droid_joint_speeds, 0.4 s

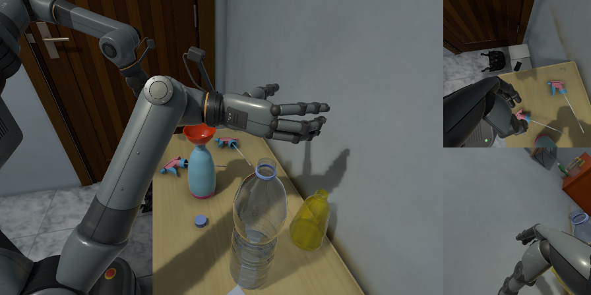R joints 38 14 -15 108 148 72 -50, 714 -97 1111, 95 31 -3, 31 -95 -4, 96, tips 17 -13 122, 29 105 124, 6 107 125, -18 107 121. L joints 99 114 -107 127 -89 55 -33, 465 274 933, 51 -60 -62, 8 -68 73, 37, tips 17 -20 124, 26 -73 125, 6 -73 124, -15 -73 121. Torso joints 574. Camera 490 -455 1302, 19 78 -60, 97 -23 1

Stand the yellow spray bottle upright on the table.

[-0.03, 0.04, 0.01, 0.16, 0.09, -0.01, -0.09, 0.00, 0.000, 0.000, 0.000, 0.000, 0.000, 0.000, 0.000, 0.000, 0.000, 0.000, 0.000, 0.000, 0.00, 0.00, 0.00, 0.00, 0.00, 0.00, 0.00, 0.62, 0.000, 0.000, 0.000, 0.000, 0.000, 0.000, 0.000, 0.000, 0.000, 0.000, 0.000, 0.000, 0.000]
